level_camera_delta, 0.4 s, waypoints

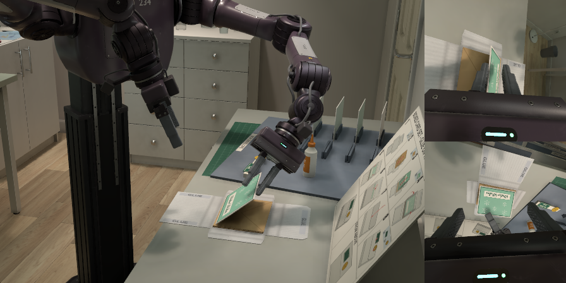R -74 396 1100, 39 92 4, -11 0 99, 110. L 98 513 1084, -57 68 -46, -81 -56 16, 24. Base. Camera 600, 1 36 93, 100 -2 0

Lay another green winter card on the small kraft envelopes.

R500500500500500500500 L530551493500500500500
